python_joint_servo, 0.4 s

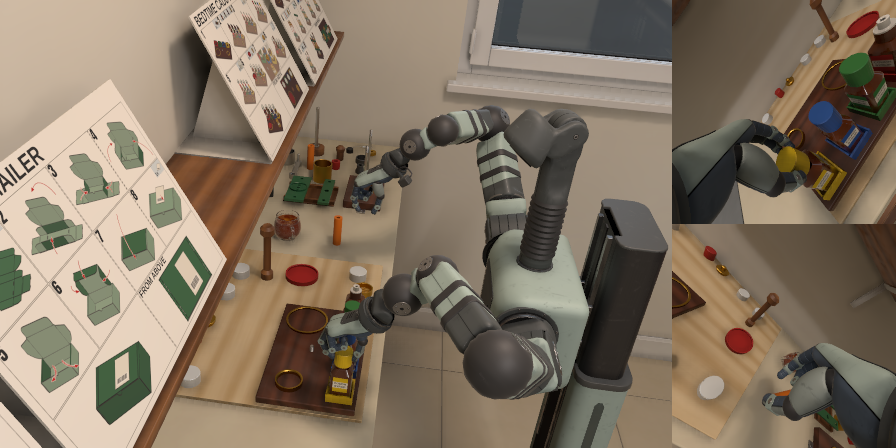R joints 167 57 56 129 82 -15 -18, 401 -276 181, 0 1 -100, 99 -13 0, 15, tips 13 20 104, 13 58 105, 5 37 62, -8 34 55. L joints 155 53 62 140 66 -8 -13, 392 181 124, 1 -2 -100, -98 19 -1, 26, tips 13 -19 104, 21 -57 105, 5 -58 105, -9 -36 47. Torso joints 534. Base. Camera 320 1165 977, 9 -86 -51, -99 -14 6
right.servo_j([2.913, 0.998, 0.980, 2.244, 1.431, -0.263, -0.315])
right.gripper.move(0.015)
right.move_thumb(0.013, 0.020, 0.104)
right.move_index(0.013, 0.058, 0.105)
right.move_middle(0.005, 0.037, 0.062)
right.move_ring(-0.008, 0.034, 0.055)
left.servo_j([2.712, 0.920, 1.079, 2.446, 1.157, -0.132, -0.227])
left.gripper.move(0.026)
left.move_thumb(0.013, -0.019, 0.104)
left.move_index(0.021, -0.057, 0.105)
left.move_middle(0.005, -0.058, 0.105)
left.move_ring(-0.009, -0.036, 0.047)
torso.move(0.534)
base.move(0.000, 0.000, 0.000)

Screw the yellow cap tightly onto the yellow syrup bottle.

right.servo_j([2.913, 0.996, 0.980, 2.242, 1.431, -0.263, -0.316])
right.move_thumb(0.012, 0.020, 0.104)
right.move_index(0.012, 0.058, 0.105)
left.servo_j([2.589, 1.129, 1.038, 2.212, 0.921, -0.503, -1.269])
left.gripper.move(0.012)
left.move_thumb(0.014, -0.036, 0.100)
left.move_index(0.019, -0.048, 0.103)
left.move_middle(0.005, -0.049, 0.102)
left.move_ring(-0.009, -0.035, 0.048)
base.move(0.000, 0.000, 0.001)
